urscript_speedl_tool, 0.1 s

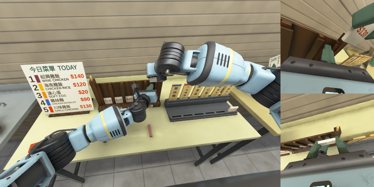R 75 302 438, -7 75 66, 99 -1 12, 51. L 64 398 471, 36 10 93, 89 -34 -31, 0. Base. Head -7 44. Camera 1363, 0 69 72, 100 0 0

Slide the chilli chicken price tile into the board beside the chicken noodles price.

speedl(in_tool([0.046, -0.004, 0.099, 0.00, 0.00, 0.00]), a=5) # right
rq_move(163) # right
speedl(in_tool([0.000, 0.000, 0.000, 0.00, 0.00, 0.00]), a=5) # left
rq_move(255) # left
set_base([0.000, 0.000, 0.00])
set_head([0.00, 0.00])
